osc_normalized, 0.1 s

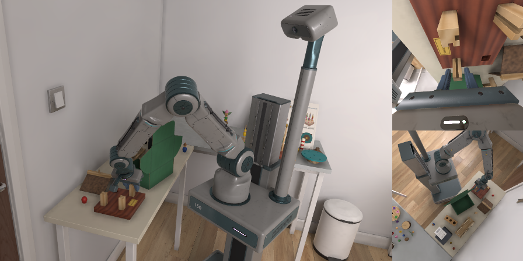R 296 -324 61, -44 -24 -86, 48 -88 0, 32. Base. Camera 953 546 758, -71 -60 -37, -67 74 9

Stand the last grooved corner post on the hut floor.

[0.000, 0.000, 0.018, 0.000, 0.000, 0.000, 0.42, 0.000, 0.000, 0.000]
